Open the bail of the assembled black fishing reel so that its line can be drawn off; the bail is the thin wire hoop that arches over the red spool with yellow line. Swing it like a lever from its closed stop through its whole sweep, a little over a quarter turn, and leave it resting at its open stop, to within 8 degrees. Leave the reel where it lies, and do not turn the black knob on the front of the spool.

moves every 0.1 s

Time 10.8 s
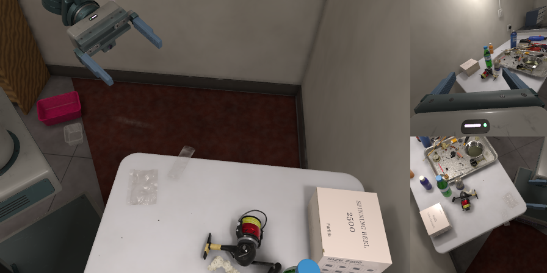C551 R467604379571522433429517431110e346568436

R501501499
hold
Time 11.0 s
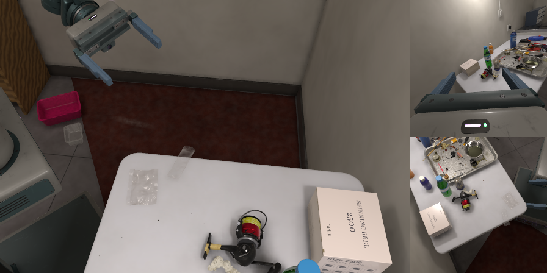C551 R467604379571522433429517431110e346568436

hold
R503500499500499501500
R504498500500499502500
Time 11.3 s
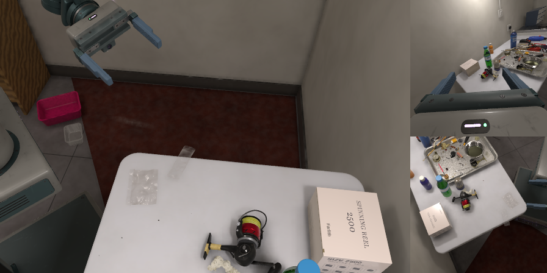C551 R467604379571522433429517431110e346568436

R504497500500498503500
R505496500501498504500e490483483
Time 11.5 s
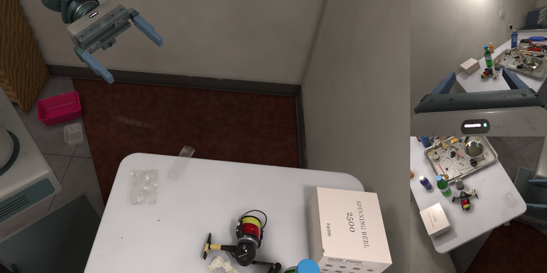C551 R468603379571524434430515430110e346565434

R506495499501498504500e491479481
R507494499500497505500e492478479
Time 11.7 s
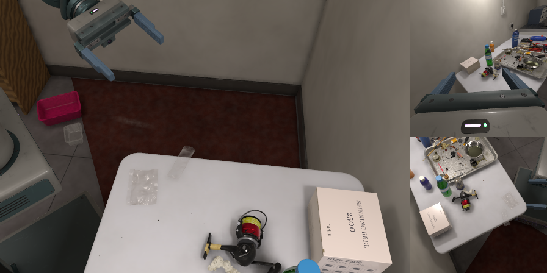C551 R468601379571526435431514429110e347560431

R508493499500496505500e493477478
R509492499500496505500e495475475
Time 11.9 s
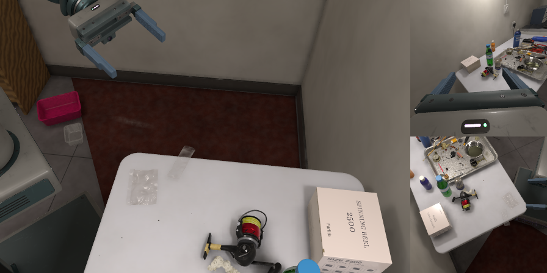C551 R469600379572528436432512428110e348555427

R511491496500496506500e497473472
R512491495500496507500e500472469
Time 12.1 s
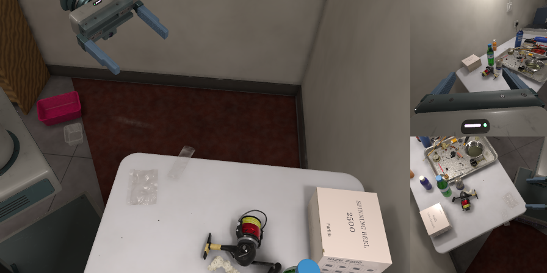C551 R471598379573531439433509426110e350549422

R514491494500495507500e502471467
R515492492500495507500e504472464
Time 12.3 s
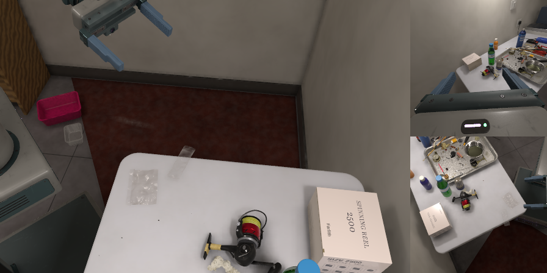C551 R474595378573536442436505423110e352542415

R517493489500494507500e507473462
R519494488499494508500e510474460
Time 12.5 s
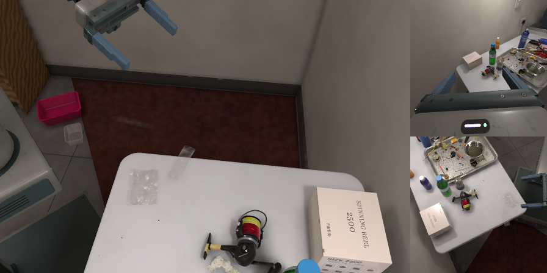C551 R476594377573539444438503422110e356536407

R520496485499494508500e514475459
R522499484499494508500e517478458
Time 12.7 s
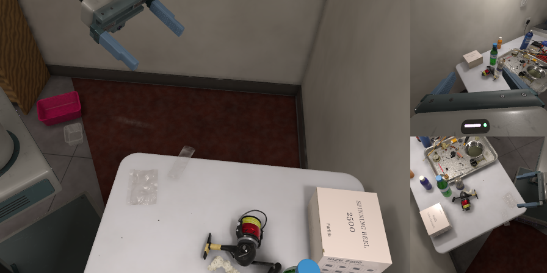C551 R481592373573544447442498418110e361530398

R524502482499494508500e520480457
R525505480498494508500e523484457
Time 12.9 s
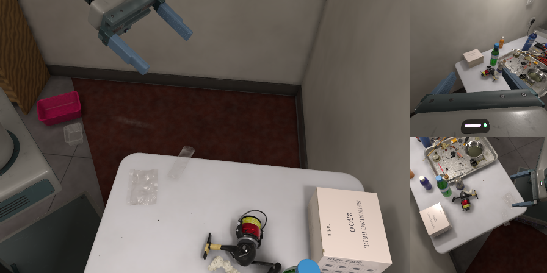C551 R484592371573546450445495416110e367525388

R526509478498493508500e525487458
R527513478498493508500e526492460
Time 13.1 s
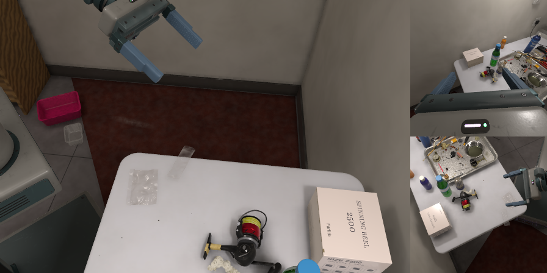C551 R490593365572551453451489414110e375522377

R528517477498493508500e529495463
R528522477498493509500e530499465
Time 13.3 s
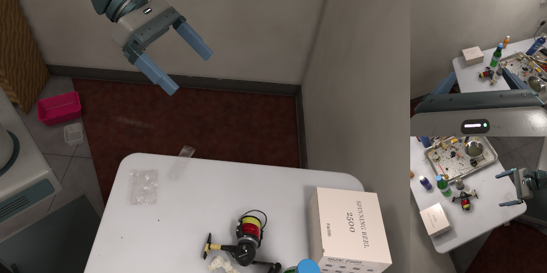C551 R496596361571555456456485411110e383520366

R528526477497493509500e531502467
R527530479497493508500
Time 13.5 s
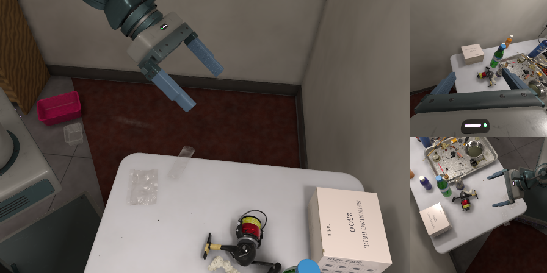C551 R501601356569558458462481410110e392521357

R526532478497494508500
R524535480497493508500
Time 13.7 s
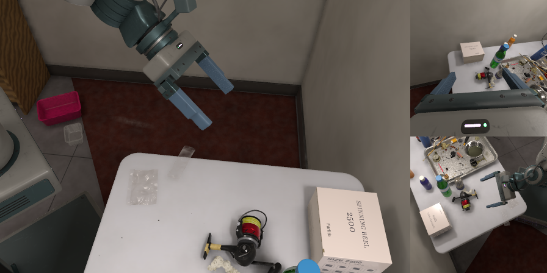C551 R505606353568561459466478409110e400523348

R523539482497493508500
R521540484496493507500
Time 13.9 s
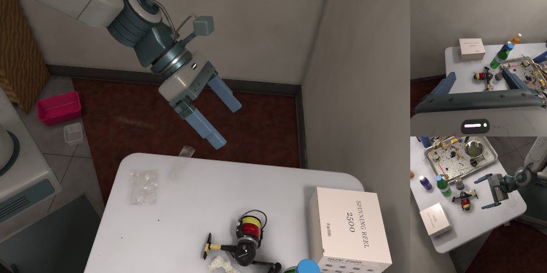C551 R510613348566564461472474408110e408527341

R519542487496493507500
R517543489496494507500e529518481
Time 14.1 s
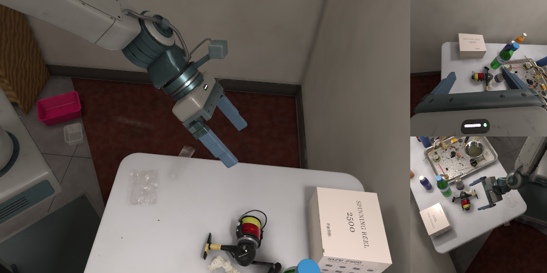C551 R515623344565567463479469407110e416531336

R514543492496494507500e527519481
R512542494497494506500e524519484
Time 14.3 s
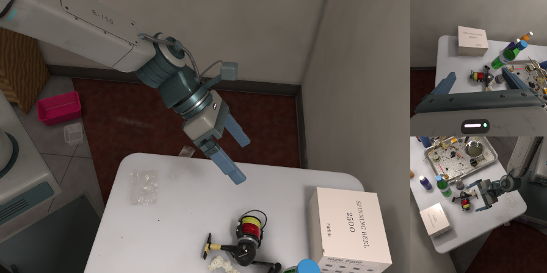C551 R518632341563569464485465407110e423537331

R510540497497494506500e521518487
R508538501496494505500e518518488
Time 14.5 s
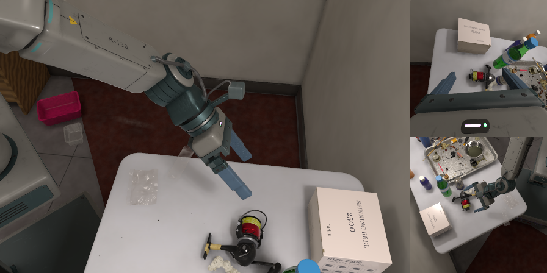C551 R520640339561571465490463407110e429542328

R507536503496494505500e515516489
R505533499497495504500e511514489
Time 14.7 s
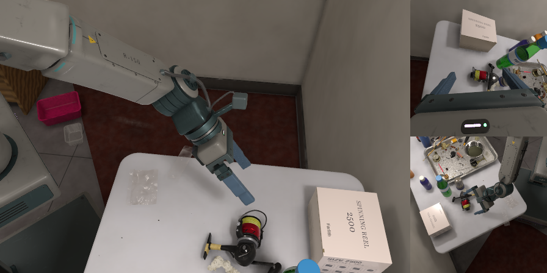C551 R521648340560572466496460408110e434546326

R505529496498496504500e508512489
R503525497499497503500e505510491
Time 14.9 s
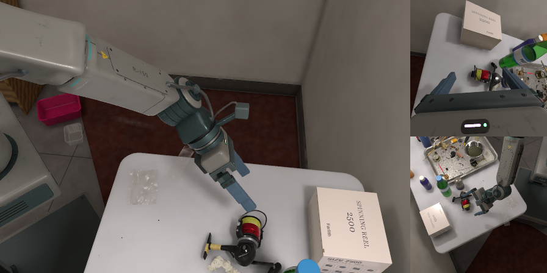C551 R522653339559573466500458409110e438550324

R503520498499497503500e503507493
R502516501499498502500
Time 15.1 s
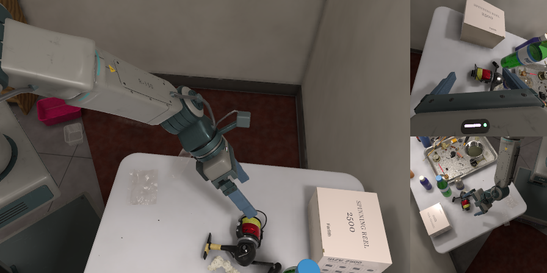C551 R522657339559574467501458409110e440553323

R502511501499499501500
hold
